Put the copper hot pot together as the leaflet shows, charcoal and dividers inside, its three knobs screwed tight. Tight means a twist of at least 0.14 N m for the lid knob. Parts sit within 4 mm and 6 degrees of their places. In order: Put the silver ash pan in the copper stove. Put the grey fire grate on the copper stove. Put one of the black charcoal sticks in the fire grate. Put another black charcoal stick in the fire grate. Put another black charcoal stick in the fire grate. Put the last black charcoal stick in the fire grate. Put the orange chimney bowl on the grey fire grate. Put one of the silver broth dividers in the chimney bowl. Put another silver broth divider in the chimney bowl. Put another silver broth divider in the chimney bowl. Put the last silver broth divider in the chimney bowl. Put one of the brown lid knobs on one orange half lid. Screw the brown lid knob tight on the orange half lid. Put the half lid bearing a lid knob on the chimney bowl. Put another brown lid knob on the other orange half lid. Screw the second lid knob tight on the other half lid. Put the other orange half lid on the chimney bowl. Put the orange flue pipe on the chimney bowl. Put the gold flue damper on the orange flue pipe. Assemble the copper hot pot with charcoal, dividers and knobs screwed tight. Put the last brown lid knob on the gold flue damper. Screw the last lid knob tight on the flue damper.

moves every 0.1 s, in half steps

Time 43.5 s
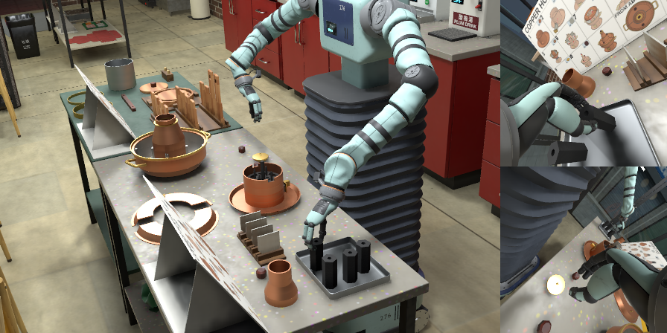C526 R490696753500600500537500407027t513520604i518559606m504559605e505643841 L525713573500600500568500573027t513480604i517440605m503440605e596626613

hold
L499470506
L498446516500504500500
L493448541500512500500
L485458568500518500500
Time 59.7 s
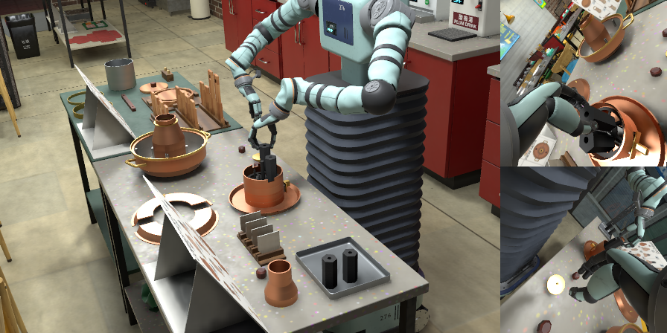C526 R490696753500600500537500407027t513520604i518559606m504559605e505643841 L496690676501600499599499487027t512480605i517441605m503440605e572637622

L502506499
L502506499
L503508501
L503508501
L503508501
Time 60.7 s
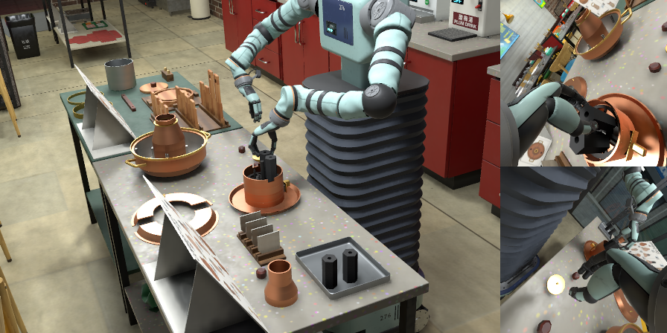C526 R490696753500600500537500407027t513520604i518559606m504559605e505643841 L496696676501600499599499488027t512480605i517441605m503440605e573640623

hold
Lt502487497i500508499m500505499
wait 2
L502500499t501494498i500504499m500502499
Lt499500500i500500499m500499500
Lt500501500i500499500
Lt500501500i500498500m500498500
Lt500501500
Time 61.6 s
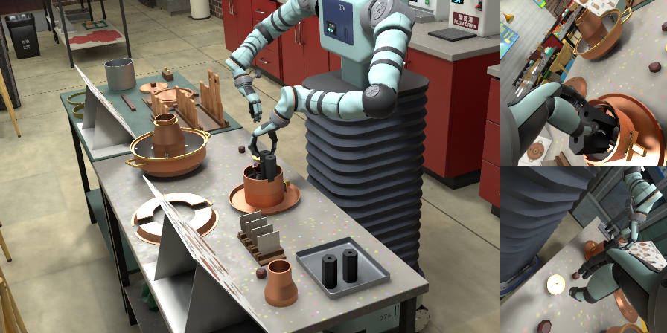C526 R490696753500600500537500407027t513520604i518559606m504559605e505643840 L496696676501600499599499488031t512482605i518439605m503439605e573641623

L503492501t500499500
L502472499t500507500i500494500m500494500
L504454495t500508500i500493500m500494500
L508454480498494501500t501507500
L514462459500486500500
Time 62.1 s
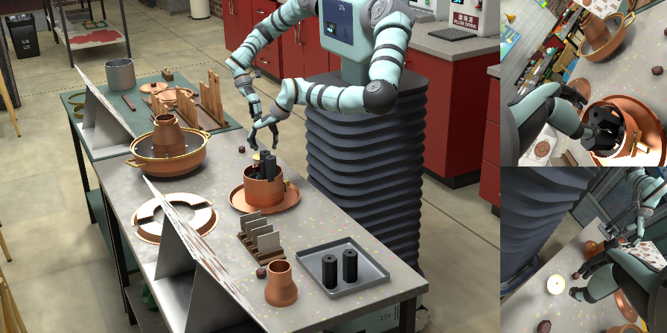C526 R490696753500600500537500407027t513520604i518559606m504559605e505643841 L497689674501600499599499490044t512489605i518432605m503432605e574637621

L518476444500480500500
L519490435500478500500e534472479
L523498430500476500500
L523502427500476500500
L525508418500474500500
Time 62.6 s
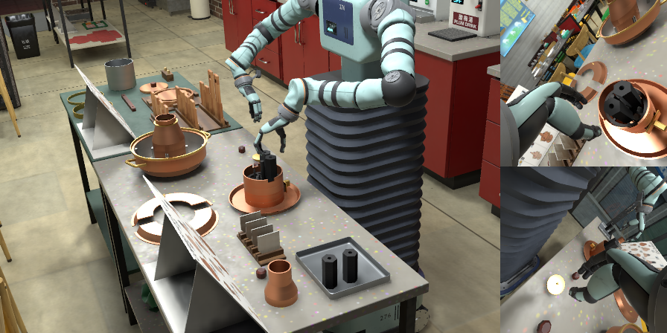C526 R490696753500600500537500407027t513520604i518559606m504559605e505643840 L502687656501600500599499511046t513490605i518431605m503432605e585629615

L526510413498470501500
L527510407498468501500
L529510403500468500500
L529510403500468500500
L529510406498466501500
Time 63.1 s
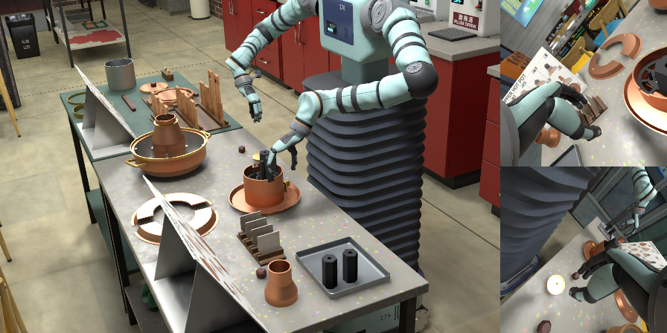C526 R490696753500600500537500407027t513520604i518559606m504559605e505643840 L509690629501600500592499540046t513490605i518431605m503432605e597624612

L530512405497466499500
L529510403497468499500e518480495
L528510405498468501500
L528510405498468501500
L529510403498468501500
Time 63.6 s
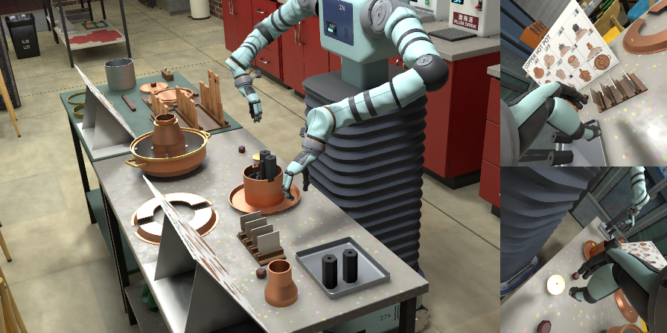C526 R490696753500600500537500407027t513520604i518559606m504559605e505643841 L517694602501600500575500567046t513490605i518431605m503432605e602620611

L529510403498466501500
L530510405498466501500
L529510406500468500500
L528510405499468498500
L528508405497468499500
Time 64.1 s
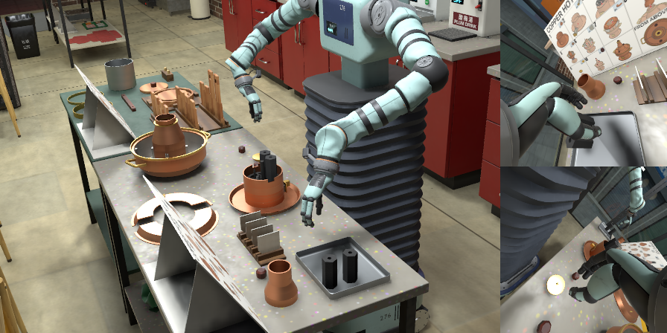C526 R490696753500600500537500407027t513520604i518559606m504559605e505643840 L525698574501600501550499587046t513490605i518431605m503432605e601621612

L527508407498468501500
L524508414498470501500
L520506436497476499500
L513504458497484499500
L507500481497492499500
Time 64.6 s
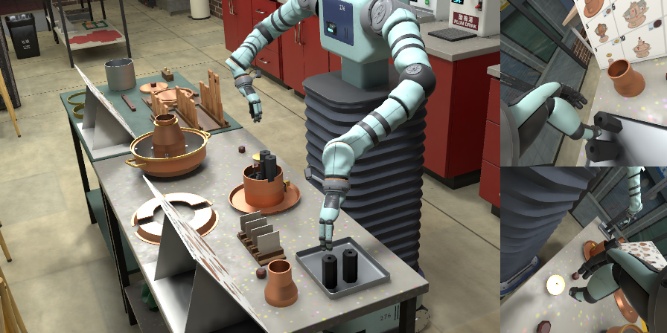C526 R490696752500600500537500407027t513520604i518559606m504559605e505643841 L530701553500600501527499596046t513490605i518431605m503432605e594626613

L502496496
hold
hold
L499514503500496500500
L501532502500490500500
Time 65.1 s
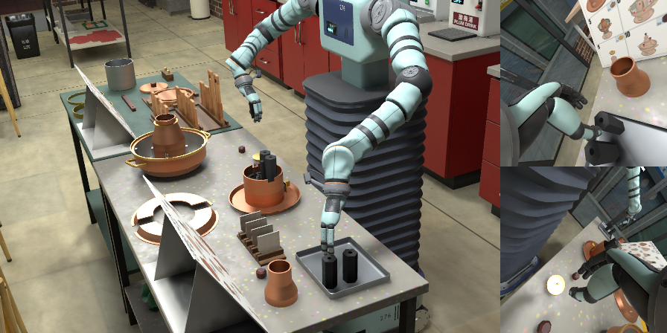C526 R490696753500600500537500407027t513520604i518559606m504559605e505643841 L531704553500600500524500597046t513490605i518431605m503432605e593627613

L503540501498492501500
L501540502498496501500t500496500i500503500m500502500
L501532502t500491500i500509500m500508500
L501522502t500487500i500512500m500511500
L501510502t500492500i500508500m500508501
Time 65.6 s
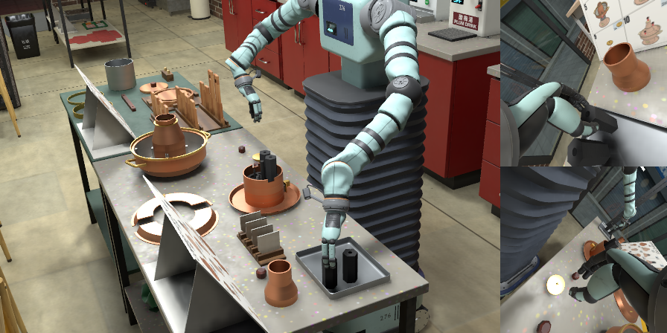C526 R490696753500600500537500407027t513520604i518559606m504559605e505643841 L531713552500600500521500598031t513483605i518439605m503438605e588634616

Lt500496499i500502500m500501500
Lt501491498i500503499m500500499
L501498502500498500500t501486496i500506498m500502498
Lt501488497i500507498
Lt501488497i500509498m501505499
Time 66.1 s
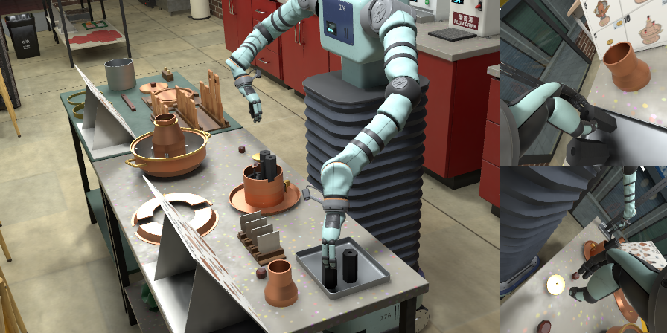C526 R490696753500600500537500407027t513520604i518559606m504559605e505643840 L531713552500600500520500598027t513480604i518440605m503439604e587634617

hold
hold
L501472504500502500500e512478489
L498448511500506500500
L489448534500520500500
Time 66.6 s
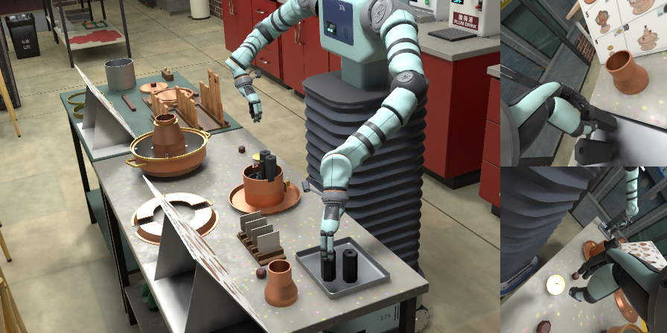C526 R490696752500600500537500407027t513520604i518559606m504559605e505643841 L530708553500600499522501598027t513480604i518441605m504440605e590630615

L481456558500534500500
L475462577500544500500
L470464588500552500500
L467464592501554502500
L466466593501554502500
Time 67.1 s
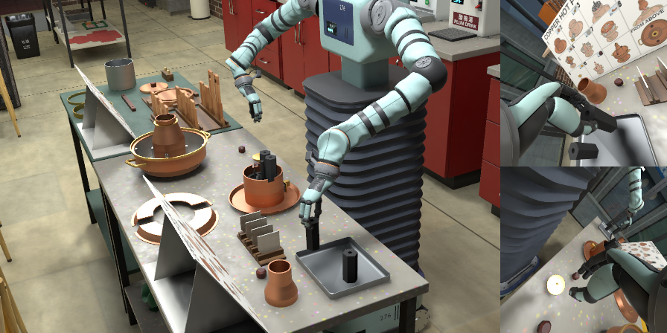C526 R490696753500600500537500407027t513520604i518559606m504559605e505643841 L522697576499600498564502577027t513480604i518441605m504440605e601621612

L466466593501556502500
L467466592503556501500
L467466592503554501500e496468493
L466466593501554502500
L467466592501556502500t502488498
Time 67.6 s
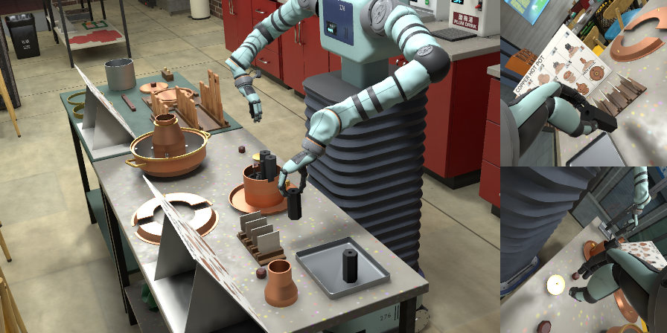C526 R490696753500600500537500407027t513520604i518559606m504559605e505643840 L512689601498600498594502535027t513480604i518441605m504440605e602614610

L469466593503556501500
L467464594503554501500
L466464593501554502500
L466466593501556502500
L466466593501556502500
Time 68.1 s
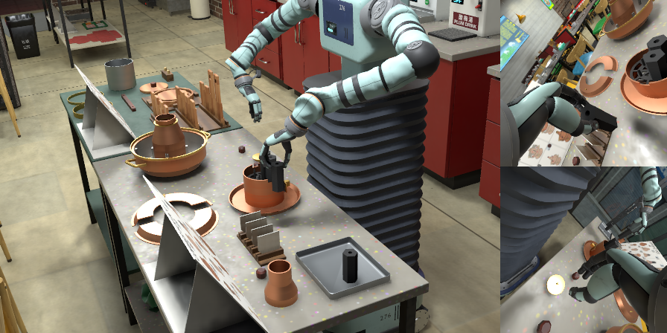C526 R490696753500600500537500407027t513520604i518559606m504559605e505643840 L503681626497600500599503483027t513480605i518441605m504440605e595610609

L467464592500554500500
L467464594502556499500
L466464593503556501500
L466466590503554501500
L471470582503548501500
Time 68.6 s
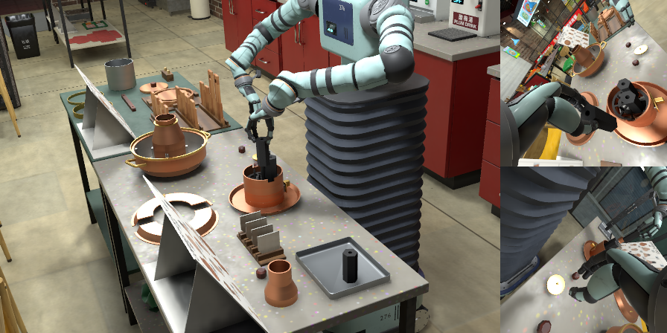C526 R490696753500600500537500407027t513520604i518559606m504559605e505643841 L494672651498600502577503437027t513480605i518441605m504440605e581613611

L476476569501540502500
L480488559501536502500
L480500557503534501500
L482514553502530499500
L485528549500528500500
